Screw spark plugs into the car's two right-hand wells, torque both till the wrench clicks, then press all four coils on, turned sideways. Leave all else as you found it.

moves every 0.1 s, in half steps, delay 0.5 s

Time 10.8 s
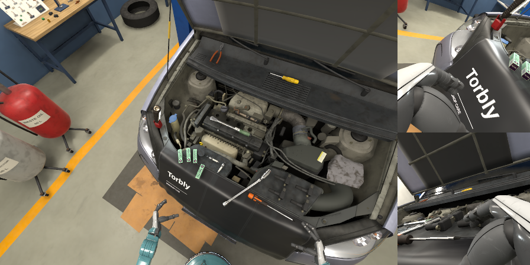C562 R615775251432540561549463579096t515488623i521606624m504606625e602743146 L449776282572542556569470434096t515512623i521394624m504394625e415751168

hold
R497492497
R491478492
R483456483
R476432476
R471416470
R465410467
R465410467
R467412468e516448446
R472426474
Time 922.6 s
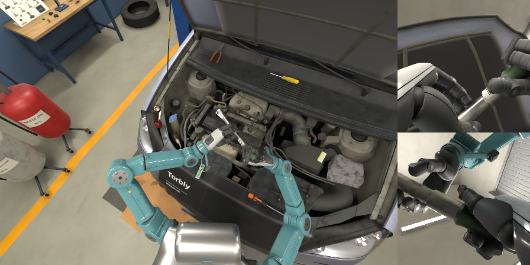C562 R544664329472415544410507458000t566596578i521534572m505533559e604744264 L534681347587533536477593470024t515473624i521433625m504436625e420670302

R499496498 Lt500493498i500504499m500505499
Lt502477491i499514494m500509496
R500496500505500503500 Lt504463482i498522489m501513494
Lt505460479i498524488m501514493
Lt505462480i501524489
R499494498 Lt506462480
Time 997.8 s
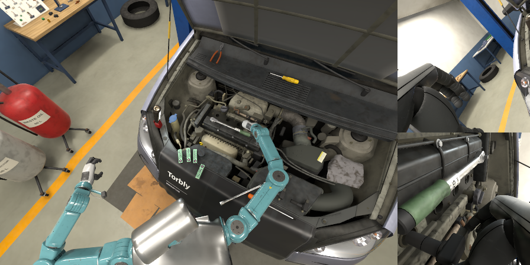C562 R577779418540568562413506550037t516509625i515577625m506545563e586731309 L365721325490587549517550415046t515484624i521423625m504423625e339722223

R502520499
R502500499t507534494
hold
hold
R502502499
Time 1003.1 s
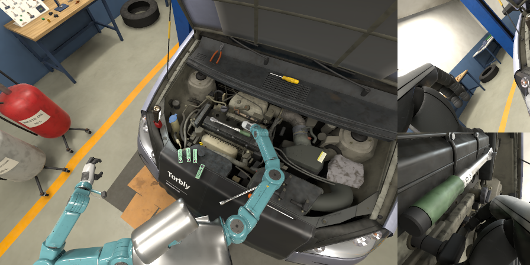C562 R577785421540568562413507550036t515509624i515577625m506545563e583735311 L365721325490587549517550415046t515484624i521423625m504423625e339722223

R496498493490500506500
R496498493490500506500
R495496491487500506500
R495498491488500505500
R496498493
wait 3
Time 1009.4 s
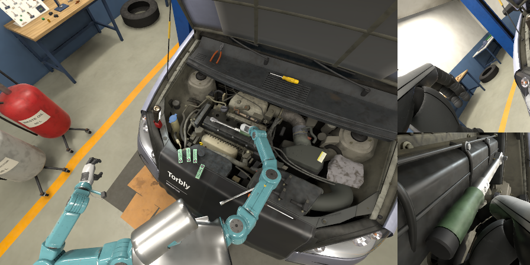C562 R575793419539573556413508549037t513509624i515577625m506545563e580738313 L365721325491586549517550415046t515484624i521423625m504423625e339722223

R502526496
hold
R503528495t511534494
R503528495
Rt505534494i504469491
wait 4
R506518495
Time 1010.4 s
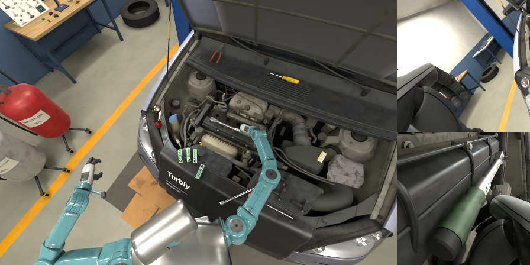C562 R575794419539573556413508549037t512509624i515577625m506545563e580739313 L365721325491586549517550415046t515484624i521423625m504423625e339722223

R506514495
R506508495
R508504493
R506500495e503490500
R505498496
R505498496
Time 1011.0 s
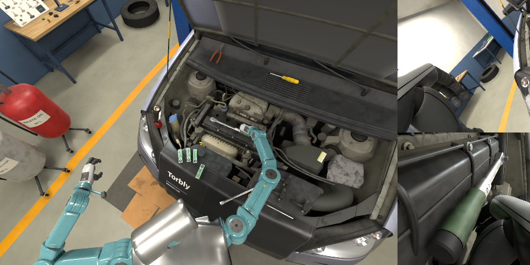C562 R575794419538573556413508549037t510509624i514577625m506545563e580739313 L365721325491587549517550415046t515484624i521423625m504423625e339722223

Rt502534493
R502500496
hold
hold
R503496497
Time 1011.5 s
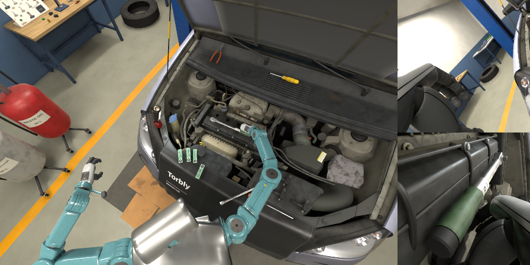C562 R575793418538574555413508549037t514509625i515577625m506545563e580737313 L365721325490587549517550415046t515484624i521423625m504423625e339722223

R503492497t500534493
R502492499
R502492499
hold
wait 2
R499498498500500500500t499534493
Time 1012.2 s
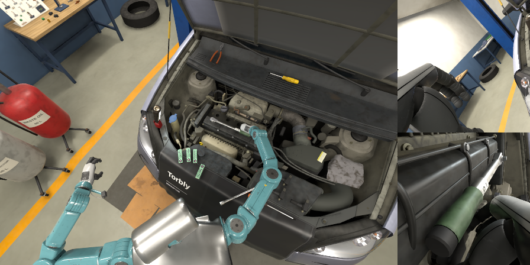C562 R575793418538574555413508549037t515509625i515577625m506545563e581737313 L365721325490587549517550415046t515484624i521423625m504423625e339722223

hold
R500496497
hold
R499498498500500500500
hold
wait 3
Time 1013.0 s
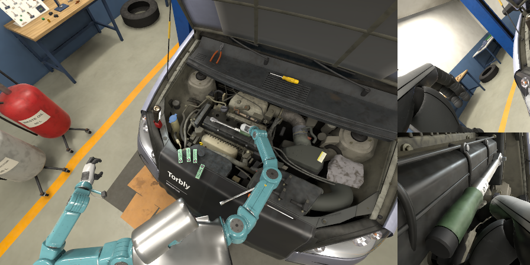C562 R575793418537574555413507549036t513509624i515577625m506545563e581737313 L365721325490587549517550415046t515484624i521423625m504423625e339722223

R499498498500500500500
hold
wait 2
R500498500t500521498i502480497
Rt500504500i500497500
Rt500499500i500501500
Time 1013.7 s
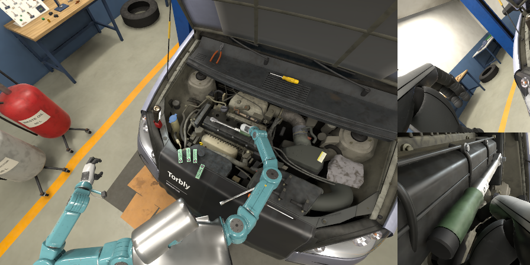C562 R575793418537574556413507549036t512509624i516577625m506545563e581738313 L365721325490587549517550415046t515484624i521423625m504423625e339722223

Rt500499500i500501500
Rt500499500i500501500
Rt500498500i500501500
Rt501495500i500507500m500499503
Rt502492500i500514500m500499507
Rt502496500i500512500m500498507
Rt502499500i500505500m500500506
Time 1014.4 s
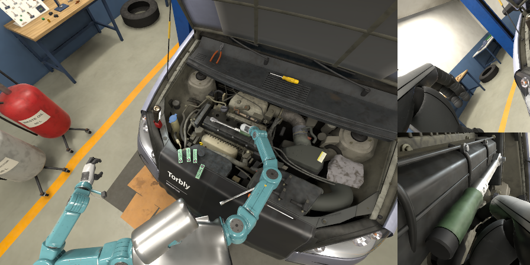C562 R575793418537574556413507549041t512506624i515580625m506545563e581738313 L365721325490587549517550415046t515484624i521423625m504423625e339722223

Rm500500504
Rt501501500m500501503
Rm500500502
hold
hold
R502486499499500498500t500496500i500504500
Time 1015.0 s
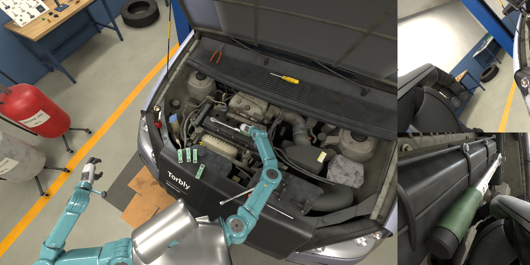C562 R575793418537574556413507549053t514500624i515593625m506543571e581738313 L365721325490587549517550415046t515484624i521423625m504423625e339722223

R503470497497502497500
R503448495497504500500
R501428489497506505500
R502406477496510514500
R507396465496516520500
R519406446494520527500
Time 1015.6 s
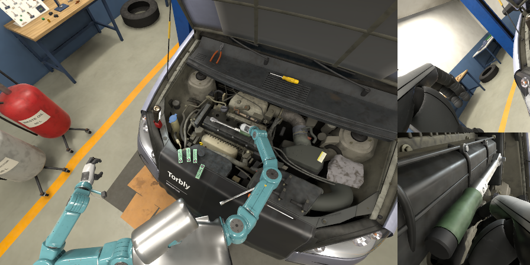C562 R575792418537574555413507549053t515500624i515594625m506543574e581737313 L365721325490587549517550415046t515484624i521423625m504423625e339722223

R533424426492524533500
R546444404490526538500
R554460392490528540500
R559468385490530540500
R560470384489530542500
